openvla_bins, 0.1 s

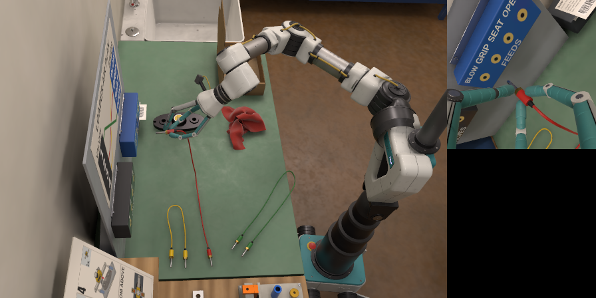R -167 -59 1335, -76 47 44, 62 36 69, 16, tips 0 -18 199, 11 6 199, -11 6 199. Camera 1314, 7 -58 -81

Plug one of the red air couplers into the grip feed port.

124 129 128 127 130 131 1 128 128 128 128 128 128 128 128 128
